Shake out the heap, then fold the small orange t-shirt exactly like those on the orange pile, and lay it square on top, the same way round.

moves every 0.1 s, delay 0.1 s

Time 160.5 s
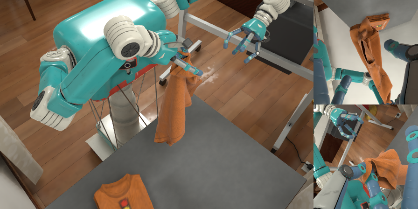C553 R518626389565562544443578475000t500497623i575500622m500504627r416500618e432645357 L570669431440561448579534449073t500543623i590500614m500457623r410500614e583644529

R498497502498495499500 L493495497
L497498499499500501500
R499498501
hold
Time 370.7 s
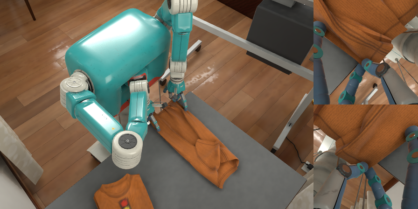C553 R491759422513599499422510438000t500495623i575500622m500505625r416500618e476694352 L522759449498599488421491439000t500501624i575500622m500493625r425500622e522634462

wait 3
Rt500515490i501500499m500474481 Lt500483488i501500500m500527481
Rt500507494i507500496m500484488r496500497 Lt500492493i507500497m500517488r494500497
Rt500494499i513500493m500502496 Lt500508498i514500492m500500495r486500492
Rt500486501i515500491m500513498r491500493 Lt500514499i519500488m500488498r485500491
Rt500484502i511500493m500515499 Lt500518500m500487499r489500493
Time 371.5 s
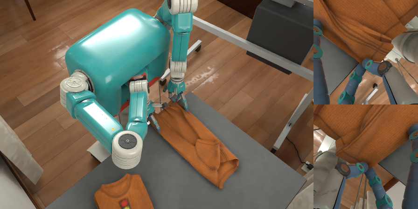C553 R491759422513599499422510438000t500494621i581500619m500506624r415500617e476694352 L522759449498599488421491439000t500504623i582500619m500492624r419500619e522634462

Ri510500492 Lt500514501r490500492
Rt500496500m500506501 Lt500506501m500494501
Lm500498501
Rt500501500r497500497 Li501500499r497500497
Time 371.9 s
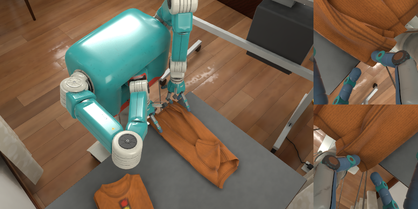C553 R491759422513599499422510438028t500479623i594500610m500520623r408500613e476694352 L522759449498599488421491439027t500521623i595500609m500480623r406500611e522634462

Rr497500497
hold
Lr497500497
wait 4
R500494500 L498498495
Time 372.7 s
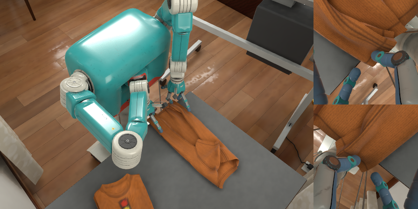C553 R491759422513599499422510438027t500480623i596500608m500520623r409500613e476694352 L522759449498599488421491439027t500520623i596500608m500480623r406500610e522634462

R500488499 L497497491
R499486498 L496497489501500501500
R500486496501500500500 L496497489503500502500
R500486494502500501500 L497497488504500503500
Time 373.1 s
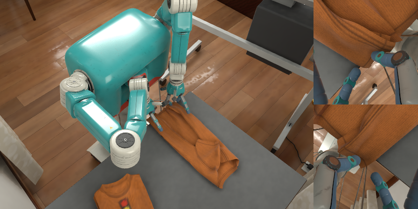C553 R491755422513599499422510438027t500480623i596500608m500520623r409500613e475691351 L521759446497599489421491439027t500520623i596500608m500480623r406500610e522633462

R499486492504500501500e482501485 L498496488503500503500
R500486490505500501500e478519482 L500494490502500503500
R500487487504500501500e477523482 L502492491501500503500
R501488486503500500500e479511487 L505489491500500502500
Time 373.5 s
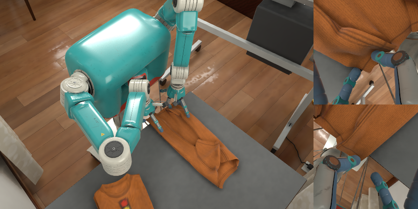C553 R491749418511599506422513439027t500480623i596500608m500520623r409500613e468692345 L521757441493600494422490438027t500520623i596500608m500480623r406500610e527634463

R502489487503500500500 L506487491499500502500
R503489486502500500500 L506485491
R504490485501500499500 L507484491498500501500
R506491484501500498500 L508485491498500501500
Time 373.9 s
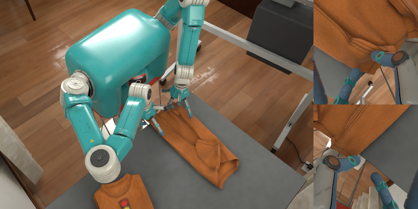C553 R492745411512599509422515439027t500480623i596500608m500520623r409500613e458694340 L523752437490599493422488439027t500520623i596500608m500480623r406500610e532632467

R508492485 L509486491499500501500
R509493486501500499500 L509488491499500501500
R510493487 L510489492e507498506
R510493488 L510489493500500501500e506498506
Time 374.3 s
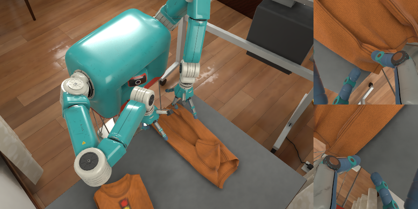C553 R496742405514598511422517439027t500480623i596500608m500520623r409500613e451693337 L527747432488599491422485439027t500520623i596500608m500480623r406500610e537630472

R510494489 L510489493
R510494489 L511490494499500501500
R510494489 L511491494
R510495489 L511492495
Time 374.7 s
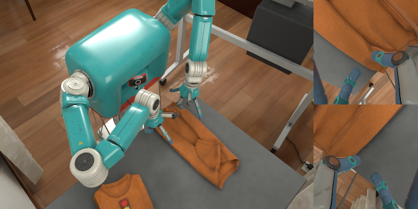C553 R500739399514598511422517439027t500480623i596500608m500520623r409500613e449692336 L532743429487599490422484439027t500520623i596500608m500480623r406500610e540629475

R509496490 L511492495
R508497491 L511493495
R507497492 L509494496499500501500
R504497495 L505495498
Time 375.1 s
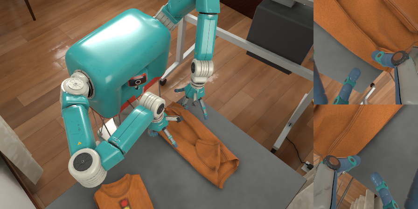C553 R504738395514598511423517439027t500480623i596500608m500520623r409500613e448692336 L537740427487599490422483439027t500520623i596500608m500480623r406500610e544629477

L502497500500500500500
hold
R499499500
R501499499 L500499499t500499499m500502499r498500498e504502500
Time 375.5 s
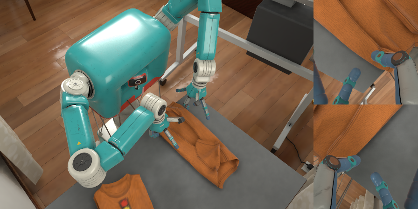C553 R505738394514598511422517439027t500480623i596500608m500520623r409500613e447692336 L538739427486598489423483439027t500520623i596500608m500480623r406500610e545630478

R507499494500499500500 L505499493500501500500t500495498i499500501m500507497r499500499e511506500
R513499489500498500500 L512499487499502500500t500499500i500500501m500501500r498500498e517511498
R517499485500498499500 L516499483499503500500t500495498i498500501m500507497r498500499
R519499483500498499500 L517499481499504500500t500491496i496500503m500514494r501500501
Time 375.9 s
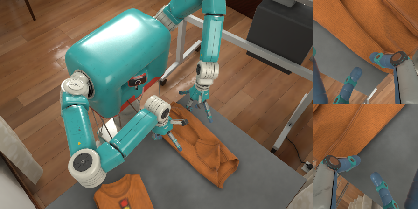C553 R509738390513598511424517438027t500480623i596500608m500520623r409500613e448692336 L542739422486598489421482441021t500518622i596500608m500483622r406500611e549632478

R520499482501497499500 L517499480499504500500t500502501i501500499m500498501r498500498
R522499481501497499500 L519499479499504500500r498500498
R522499480500497499500 L520499478499504500500t500506503i503500497
R523500479500497499500 L520499477499504500500i503500497r497500497
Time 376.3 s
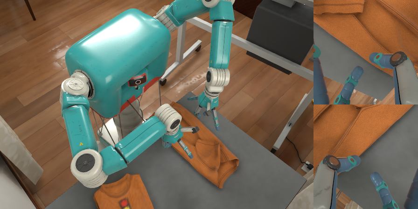C553 R518738382514598513426519435027t500480623i596500608m500520623r409500613e449693336 L550740413485598489418481446020t500518623i593500611m500484622r406500611e556638475

R524500479500497499500 L520499476499504500500i503500497e518522492
R524500479501497499500 L521499476498505500500i503500497e517523492
R525500479501497499500 L523499476498505500500e512523489
R525500478500497499500 L521500476499504500500e507523486
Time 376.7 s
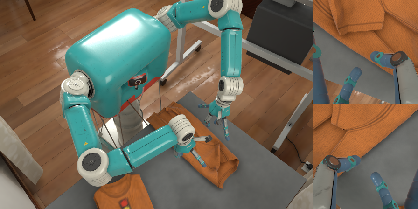C553 R529739372514598515430521432027t500480623i596500608m500520623r409500613e453695338 L559740403484598488414480452023t500519623i592500612m500482623r406500611e562647471

R525501478499497499500 L521500475499504500500i506500495e505524484
R526502478 L521501475499504500500
R526504478500498500500 L521503474499504499500i503500497
R525505479500497500500 L520505474499504499500i502500498
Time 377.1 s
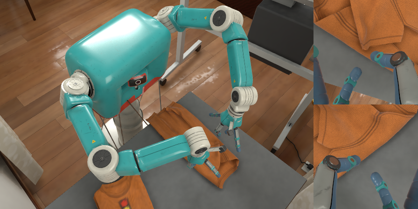C553 R540740362514598515432521429027t500480623i596500608m500520623r409500613e460696341 L568741391483598489412479458023t500519623i596500609m500482623r406500611e565658464

R523506481 L518506475499504499500
R521507483500498499500 L516507477499504499500i502500498
R518509485500498499500 L513509480499503499500i503500497
R515511487 L510510483499502500500
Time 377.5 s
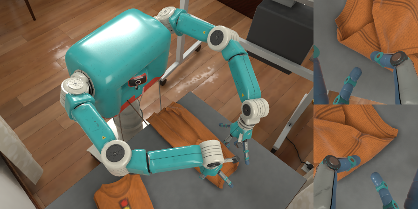C553 R550744354514598516435521427027t500480623i596500608m500520623r409500613e469697346 L576744380483598489409480464023t500519623i594500610m500482623r406500611e563673455

R512513490499499500500 L508513486
R509515492 L506516490
R505510496 L503511494
R501503499
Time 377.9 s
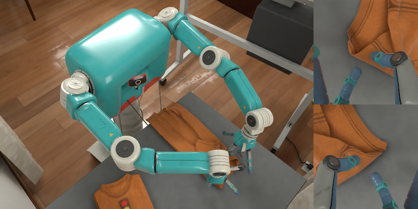C553 R555750349513598516436521426027t500480623i596500608m500520623r409500613e475699351 L579751375482598489409479465023t500519623i594500610m500482623r406500611e557690447

hold
hold
hold
hold
R499501502 L499501502
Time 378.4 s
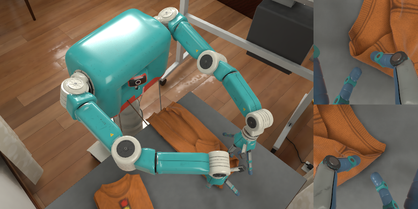C553 R555751349513598516436521426027t500480623i596500608m500520623r409500613e476700351 L579751375483598488409480465023t500519623i594500610m500482623r406500611e555694445

R498504504 L498504502
R497505504 L498505502
R497506504 L498506502
R498507503 L499507502
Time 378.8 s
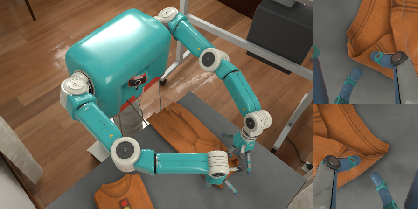C553 R554753350513598516436521426027t500480623i596500608m500520623r409500613e475701351 L579754375483598488409480465023t500519623i594500610m500482623r406500611e557692446

R499507502 L499508502
R499508502 L499508501
R499508501 L499507501
R499506501 L499506501
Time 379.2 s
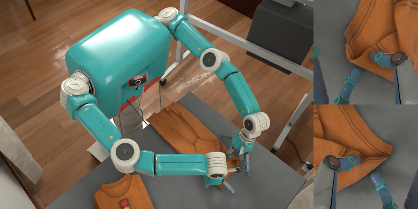C553 R554757351513598516436521426027t500480623i596500608m500520623r409500613e474703351 L579758375483598488409480465023t500519623i594500610m500482623r406500611e558693447

R500505500 L500505501
hold
hold
hold
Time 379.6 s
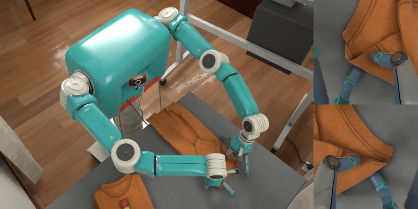C553 R554759351513598516436520426026t500480623i596500608m500520623r409500613e474704351 L579760376483598488409480465023t500519623i594500610m500482623r406500611e558695447

hold
Rt500505500m500495500r495500495 Lt500495500i502500498m500504500r498500498
R499500501
Rt500505500m500495500 Lt500495500m500505500
Rt500505500m500495500 Lt500494500m500505500
Rt500505500m500495500 Lt500494500m500505500
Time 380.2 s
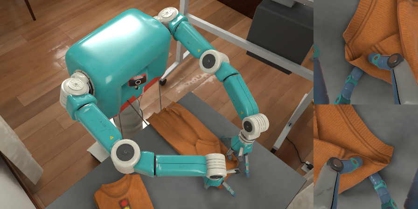C553 R554759351513598516436520426018t500485623i596500608m500515623r408500612e474705351 L579760375483598488409480465015t500514623i594500611m500485623r407500611e558695447

Rt500505500m500495500 Lt500494500m500505500
Rt500506500m500495500 Lt500494500m500505500
Rt500506500m500495500 Lt500494499m500505500
Rt500506499m500494499 Lt500493499m500506499
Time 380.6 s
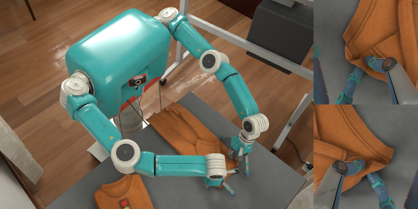C553 R554759351513598516436521426008t500490624i596500608m500511623r408500612e474705351 L579760375483598488409480465004t500508624i594500611m500490624r407500611e558695447

Rt500507499m500494500 Lt500493499m500508500
Rt500505498m500493500 Lt500497499m500509501
Rt500504498m500492501 Lt500491495i502500498m500511494
R500500500t500511494i499500501m500487492r497500497 Lt500483491i499500500m500520486r500500499
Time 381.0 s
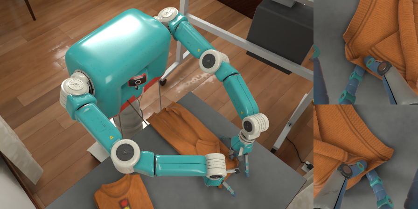C553 R554759351513598516436521426002t500493625i596500608m500508625r408500612e474705351 L579759376483598488409480465001t500506626i594500611m500492627r407500611e558695447

Rt500518490i497500503m500479485r499500500 L499501500t500478486i497500502m500527478r502500502
Rt500523486i495500504m500474478r502500502 Lt500479486i496500503m500529478r504500503
Ri495500504m500473480r504500503 Lt500480487i496500503r504500503
Ri495500504r505500504 Li498500502r504500503
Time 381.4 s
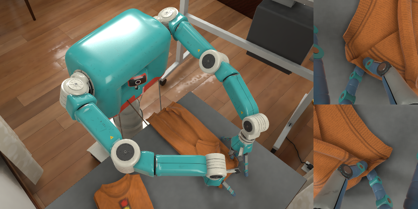C553 R554759351513598516436521426000t500495624i594500611m500508626r408500612e474705351 L579759376483598488409480465000t500503624i588500615m500491626r410500614e557695447

Ri495500504r505500504 Li499500501r505500503
Ri494500504r504500503
Ri494500504 Lr503500502
Ri494500504 Lr504500502
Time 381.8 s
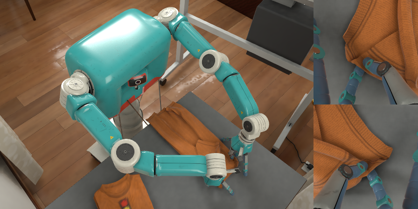C553 R554759351513598516436521426000t500495624i588500615m500508625r413500616e474705351 L579759375483598488409480465000t500503624i586500617m500491626r416500618e557695447

R499501500i494500503 Li499500500r504500502
Ri494500503
Ri495500503 L500501501r503500502
Ri495500502 Lr504500502
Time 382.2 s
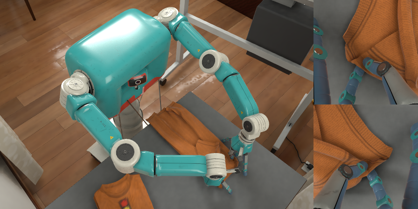C553 R554759351514598516436521426000t500495624i580500620m500508625r415500617e474705351 L579759375483598488409480465000t500503624i583500619m500491626r420500620e557695447

Lr503500501
Lr501500500
Lr501500500
R499501499 Lr502500501
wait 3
